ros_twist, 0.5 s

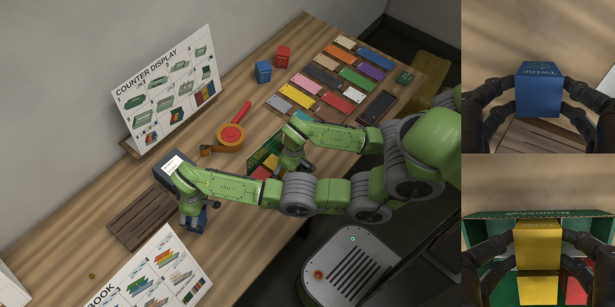R 403 154 79, 0 0 -100, -10 100 0, 51, tips 18 -33 146, 18 33 146, -18 33 146, -18 -34 146. L 503 492 76, -1 0 -100, -51 86 1, 50, tips 18 34 146, 18 -32 146, -18 -33 146, -18 33 146. Base. Camera 25 765 1272, 40 -37 -84, -68 -73 -1

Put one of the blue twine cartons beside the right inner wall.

right_twist: {linear: {x: 0.000, y: 0.000, z: 0.000}, angular: {x: 0.00, y: 0.00, z: 0.00}}
right_gripper: {position: 0.066}
right_thumb: {thumb_x: 0.000, thumb_y: -0.024, thumb_z: 0.002}
right_index: {index_x: 0.000, index_y: 0.029, index_z: 0.002}
right_middle: {middle_x: 0.000, middle_y: 0.029, middle_z: 0.002}
right_ring: {ring_x: 0.000, ring_y: -0.028, ring_z: 0.002}
left_twist: {linear: {x: 0.000, y: 0.000, z: 0.000}, angular: {x: 0.00, y: 0.00, z: 0.00}}
left_gripper: {position: 0.035}
left_thumb: {thumb_x: 0.000, thumb_y: 0.000, thumb_z: 0.000}
left_index: {index_x: 0.000, index_y: 0.000, index_z: 0.000}
left_middle: {middle_x: 0.000, middle_y: 0.000, middle_z: 0.000}
left_ring: {ring_x: 0.000, ring_y: 0.000, ring_z: 0.000}
cmd_vel: {linear: {x: 0.000, y: 0.000}, angular: {z: 0.000}}
